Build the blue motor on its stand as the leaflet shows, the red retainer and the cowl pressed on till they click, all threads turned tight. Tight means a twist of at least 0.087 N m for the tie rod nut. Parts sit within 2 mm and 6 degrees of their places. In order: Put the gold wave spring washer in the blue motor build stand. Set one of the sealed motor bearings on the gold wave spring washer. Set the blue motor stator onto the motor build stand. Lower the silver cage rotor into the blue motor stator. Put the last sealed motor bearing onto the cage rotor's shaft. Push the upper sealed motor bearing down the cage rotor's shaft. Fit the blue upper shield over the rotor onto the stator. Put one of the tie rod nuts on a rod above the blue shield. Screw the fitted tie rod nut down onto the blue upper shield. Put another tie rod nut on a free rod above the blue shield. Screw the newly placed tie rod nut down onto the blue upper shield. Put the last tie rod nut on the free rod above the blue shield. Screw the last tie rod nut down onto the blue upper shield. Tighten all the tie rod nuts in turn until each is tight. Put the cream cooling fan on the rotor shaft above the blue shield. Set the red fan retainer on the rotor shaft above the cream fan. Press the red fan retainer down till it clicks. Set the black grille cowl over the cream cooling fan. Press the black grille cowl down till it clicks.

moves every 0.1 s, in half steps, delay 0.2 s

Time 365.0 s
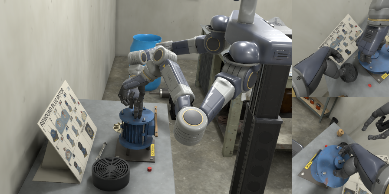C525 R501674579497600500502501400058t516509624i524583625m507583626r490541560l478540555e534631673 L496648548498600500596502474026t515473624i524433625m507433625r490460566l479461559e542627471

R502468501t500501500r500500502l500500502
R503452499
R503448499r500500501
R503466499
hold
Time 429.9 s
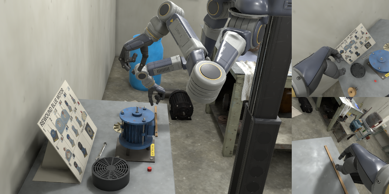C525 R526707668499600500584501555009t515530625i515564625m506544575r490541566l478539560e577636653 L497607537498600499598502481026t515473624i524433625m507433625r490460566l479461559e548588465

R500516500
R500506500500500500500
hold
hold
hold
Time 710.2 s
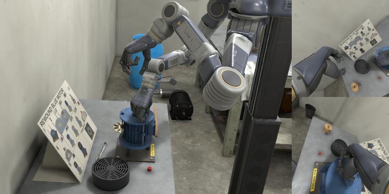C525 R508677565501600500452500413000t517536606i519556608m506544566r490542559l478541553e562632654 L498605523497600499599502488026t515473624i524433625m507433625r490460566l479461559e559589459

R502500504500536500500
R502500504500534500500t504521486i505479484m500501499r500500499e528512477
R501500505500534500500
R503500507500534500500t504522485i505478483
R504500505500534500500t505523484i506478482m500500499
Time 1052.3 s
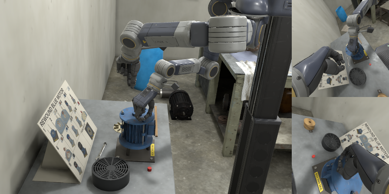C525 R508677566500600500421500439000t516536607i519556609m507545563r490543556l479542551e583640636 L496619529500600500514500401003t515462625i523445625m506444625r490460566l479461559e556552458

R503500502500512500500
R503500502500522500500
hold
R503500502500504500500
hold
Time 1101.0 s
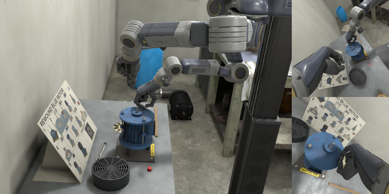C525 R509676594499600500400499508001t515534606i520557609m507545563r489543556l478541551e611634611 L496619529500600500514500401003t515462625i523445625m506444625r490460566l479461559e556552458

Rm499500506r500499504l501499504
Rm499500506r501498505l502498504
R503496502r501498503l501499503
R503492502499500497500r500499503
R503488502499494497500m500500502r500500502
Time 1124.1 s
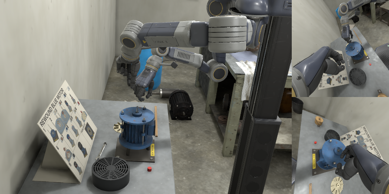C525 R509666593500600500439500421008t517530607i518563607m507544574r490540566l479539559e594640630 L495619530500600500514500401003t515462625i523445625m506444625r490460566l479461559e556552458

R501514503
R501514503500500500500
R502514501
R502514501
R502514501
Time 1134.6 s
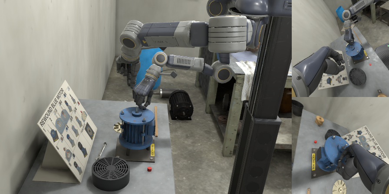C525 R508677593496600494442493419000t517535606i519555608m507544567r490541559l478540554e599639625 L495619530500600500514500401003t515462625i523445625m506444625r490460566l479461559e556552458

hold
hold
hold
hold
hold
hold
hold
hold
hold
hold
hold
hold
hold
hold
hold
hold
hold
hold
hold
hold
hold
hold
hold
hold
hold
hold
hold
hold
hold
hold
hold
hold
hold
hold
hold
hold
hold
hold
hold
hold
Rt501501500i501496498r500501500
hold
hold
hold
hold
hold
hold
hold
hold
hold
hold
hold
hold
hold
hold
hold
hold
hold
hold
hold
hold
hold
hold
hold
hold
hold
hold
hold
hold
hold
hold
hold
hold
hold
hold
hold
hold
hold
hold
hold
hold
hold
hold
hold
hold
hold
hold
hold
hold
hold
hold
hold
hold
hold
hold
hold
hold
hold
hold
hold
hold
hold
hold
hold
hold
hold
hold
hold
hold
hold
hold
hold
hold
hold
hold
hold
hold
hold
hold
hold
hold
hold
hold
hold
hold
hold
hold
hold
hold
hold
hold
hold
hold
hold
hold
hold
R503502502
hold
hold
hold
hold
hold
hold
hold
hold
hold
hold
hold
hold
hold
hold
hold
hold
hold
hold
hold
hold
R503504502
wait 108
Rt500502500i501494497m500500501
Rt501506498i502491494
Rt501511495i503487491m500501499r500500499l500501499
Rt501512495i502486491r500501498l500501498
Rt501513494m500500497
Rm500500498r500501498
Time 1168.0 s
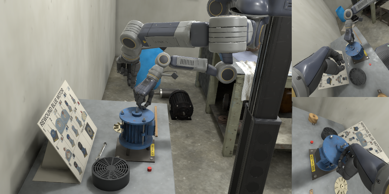C525 R508677593495600495431493428000t516535606i519555608m507545563r490543556l478542551e602639622 L496619529500600500514500401003t515462625i523445625m506444625r490460566l479461559e555552458

hold
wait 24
Rt507525483
hold
hold
hold
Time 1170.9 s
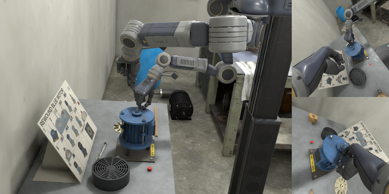C525 R508677593495600495431493428000t516535606i519555608m507545563r490543556l478542551e602639622 L496619530500600500514500401003t515462625i523445625m506444625r490460566l479461559e555552458

hold
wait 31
R502506501500512500500
R503506502500520500500
R503506502500514500500
hold
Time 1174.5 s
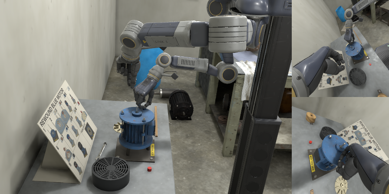C525 R508677593495600495428493431000t517535606i519555608m507545563r490543556l478542551e603638622 L496619530500600500514500401003t515462625i523445625m506444625r490460566l479461559e555552458

hold
hold
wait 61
R502506501500508500500
R502506501500514500500e514494480
R502506501500512500500
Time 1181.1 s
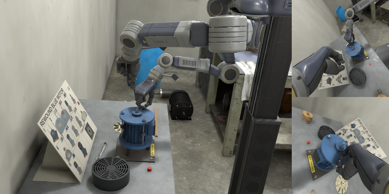C525 R508677593494600495425493434000t517535606i519555608m507545563r490543556l478542551e605638620 L495619529500600500514500401003t515462625i523445625m506444625r490460566l479461559e555552458

hold
hold
hold
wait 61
R502506501500510500500
R502506501500516500500
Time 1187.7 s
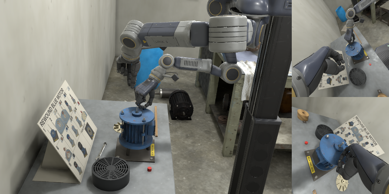C525 R508677593494600496421493439000t517535606i519555608m507545563r490543556l478542551e606637618 L496619530500600500514500401003t515462625i523445625m506444625r490460566l479461559e555552458

hold
hold
hold
hold
hold
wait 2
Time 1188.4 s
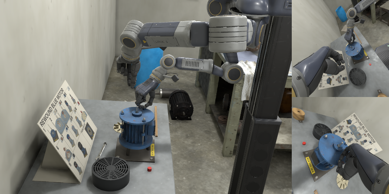C525 R508677594494600496417493444000t517535606i519555608m507545563r490543556l478542551e608636616 L496619530500600500514500401003t515462625i523445625m506444625r490460566l479461559e555552458

hold
hold
hold
hold
hold
hold
hold
hold
hold
hold
hold
hold
hold
hold
hold
hold
hold
hold
hold
hold
hold
hold
hold
hold
Rt508526483i507476479
hold
hold
R503506499
hold
R504506498498502499500
hold
hold
hold
hold
hold
hold
hold
hold
hold
hold
hold
hold
hold
hold
hold
hold
hold
hold
hold
hold
hold
hold
hold
hold
hold
hold
hold
hold
hold
hold
hold
hold
hold
hold
hold
hold
hold
hold
Rt506525483
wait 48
R504506498500510500500
R504506498500516500500
hold
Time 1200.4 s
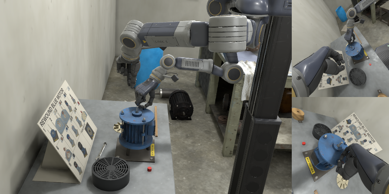C525 R508677594494600496417493445000t518535606i519555608m507545563r490543556l478542551e608636616 L495619530500600500514500401003t515462625i523445625m506444625r490460566l479461559e555552458

hold
R503506499500502500500
hold
hold
Rt505526483i506476480
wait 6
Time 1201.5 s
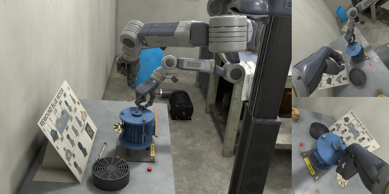C525 R508677594493600497413493451000t517535606i519555608m507545563r490543556l478542551e609636614 L496619530500600500514500401003t515462625i523445625m506444625r490460566l479461559e555552458

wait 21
R503506499500508500500
R503506499500516500500
hold
hold
hold
hold
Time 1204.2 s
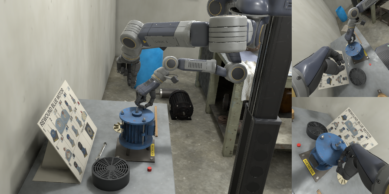C525 R508677594493600497410493457000t517535606i519555608m507545563r490543556l478542551e611635613 L496619530500600500514500401003t515462625i523445625m506444625r490460566l479461559e555552458

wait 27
R503506499500510500500
R503506499500516500500
R503506499500512500500
hold
hold
Rt507526482
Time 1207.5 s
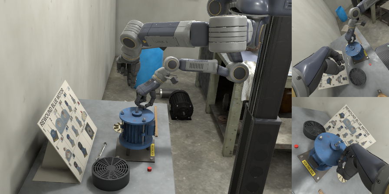C525 R508677594493600498407493463000t516535606i519555608m507545563r490543556l478542551e612634611 L496619530500600500514500401003t515462625i523445625m506444625r490460566l479461559e555552458

hold
hold
hold
hold
hold
hold
hold
hold
hold
hold
hold
hold
hold
hold
hold
hold
hold
hold
hold
hold
hold
hold
hold
hold
hold
hold
hold
hold
hold
Rt508526481i506476480
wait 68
R502506497498490499500
R502506497498478499500
R502506497500472500500
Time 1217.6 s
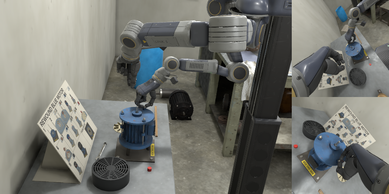C525 R508677594493600498407493463000t517535606i519555608m507545563r490543556l478542551e612634611 L496619530500600500514500401003t515462625i523445625m506444625r490460566l479461559e555552458

R503506495500474500500
R505506496500484500500i506476481
R505506496
hold
hold
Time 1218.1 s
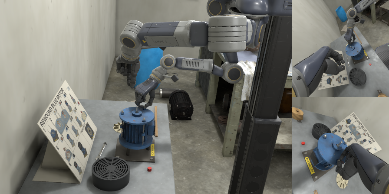C525 R508677594493600496417493445000t519535606i519555608m507545563r490543556l478542551e608636617 L495619530500600500514500401003t515462625i523445625m506444625r490460566l479461559e555552458

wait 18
Rt503526481
hold
R505506496498490499500
R505506496498476499500
R505506496500476500500
hold
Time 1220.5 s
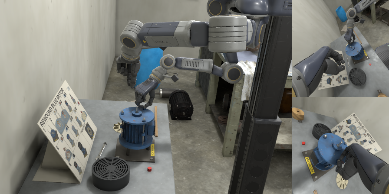C525 R508677594493600496417492445000t519535606i519555608m507545563r490543556l478542551e607637617 L495619530500600500514500401003t515462625i523445625m506444625r490460566l479461559e555552458

hold
hold
hold
hold
hold
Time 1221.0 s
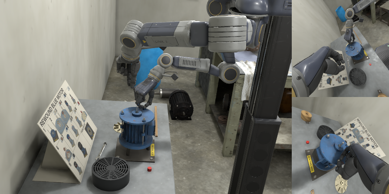C525 R508677594494600495425492435000t520536606i519555608m507545563r490543556l478542551e605638620 L495619530500600500514500401003t515462625i523445625m506444625r490460566l479461559e555552458

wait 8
Rt501525482i506476480
hold
hold
hold
hold
hold
hold
hold
R506506494500488500500
R506506494500480500500
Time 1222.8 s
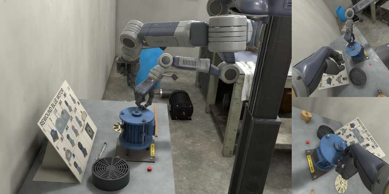C525 R508677594494600495424492435000t520536606i519555608m507545563r490543556l478542551e605638620 L495619530500600500514500401003t515462625i523445625m506444625r490460566l479461559e555552458

R506506494499486497500
hold
R507506497500498500500
hold
hold
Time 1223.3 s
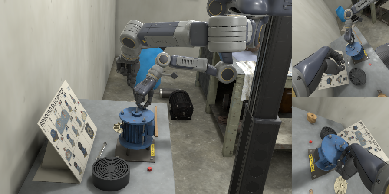C525 R508677594495600495430493429000t520536606i519555608m507545563r490543556l478542551e602639622 L495619530500600500514500401003t515462625i523445625m506444625r490460566l479461559e555552458

hold
hold
hold
hold
hold
hold
hold
hold
hold
hold
Rt500524482i506475479
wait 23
Rt499524483i506475478
hold
hold
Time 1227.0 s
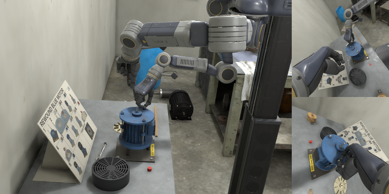C525 R508677594494600495431492428000t519536606i519555608m507545563r490543556l478542551e602638622 L495619530500600500514500401003t515462625i523445625m506444625r490460566l479461559e556552458

hold
hold
hold
hold
hold
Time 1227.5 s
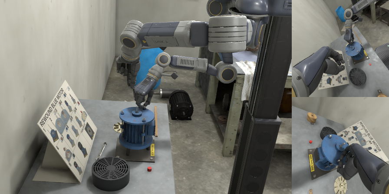C525 R508677594494600495431492428000t515536606i519555608m507545563r490543556l478542551e602638622 L495619530500600500514500401003t515462625i523445625m506444625r490460566l479461559e556552458

hold
R504506498500490500500
R504506500500482500500t510520486
R511500504500486500500t511518487i505478484
Ri504480487
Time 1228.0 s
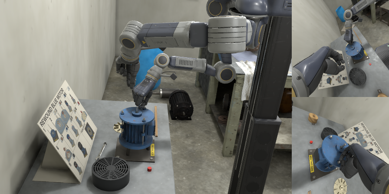C525 R507678593494600495433492426000t511545602i520550605m507545563r490543556l478542551e601639623 L495620529500600500514500401003t515462625i523445625m506444625r490460566l479461559e556552457

Rt510517488i504481486
Rt511519486i505479483
R505498503500500500500t511519485i506478481
Rt511519484
Rt510518484i506480481
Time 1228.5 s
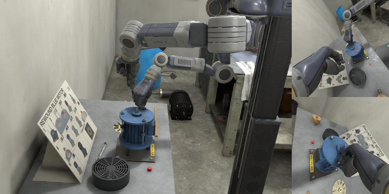C525 R506677592495600494437492423000t511549603i520548606m507545563r490543556l478542551e600639624 L495619529500600500514500401003t515462625i523445625m506444625r490460566l479461559e556551457

Ri506481481
Rt510517483i507481481
Rt510515484i507483482m500500499r500501499l501500499
Rt508511488i506486486m500501497r500501498l500501498
Rt507507491i505490490
R509498508t506503495i505494494r499501498l500501498
Rt505499498i502496497m500501498r499501498l500501498
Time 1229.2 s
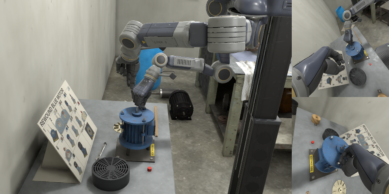C525 R506677592495600495437492423000t511550603i520546605m507545562r490543555l478542550e599639625 L495620529500600500514500401003t515462625i523445625m506444625r490460566l479461559e556552457

Rt504495501i503502501m500501498
Rt504494501i504503501m500499501r500500501l501499501
Ri504502501m499498505r500499504l501498504
Rt503498500i502500500m499498507r500498505l502497505
R502498501t504509495i501490493m500499506r500498505l501498505
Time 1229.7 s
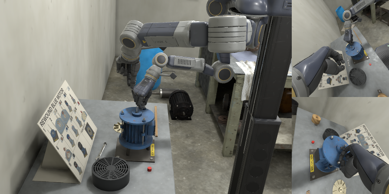C525 R507677592495600495437493423000t511545603i522549606m507546559r490544553l477544548e599639625 L495619529500600500514500401003t515462625i523445625m506444625r490460566l479461559e556552457

R502494501t507518488i502483486m500500503r500499502l501499502
R500488500t508522485i504479481m500500499r500501499l500501500 L503498502
R498482503t510521484i507481483m500500498l500501498
R501482505t510519486i506482485m500501497r500501498
R502488504t505492505i498511508m500500502r500499502l501499502
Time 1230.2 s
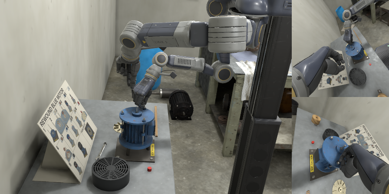C525 R506676592495600495437492423000t511548602i520546604m506544566r490542559l478541553e599639626 L495619529500600500514500401003t515462625i523445625m506444625r490460566l479461559e556552458

Ri499512509m500499506r500498505l501498504
Ri500512507m500499508r500498506l501498505
Rt504494503m500499506r500499505l500499504
Ri501508504m500500504r500500504l500500503
Rt503493503i501508504l500500502
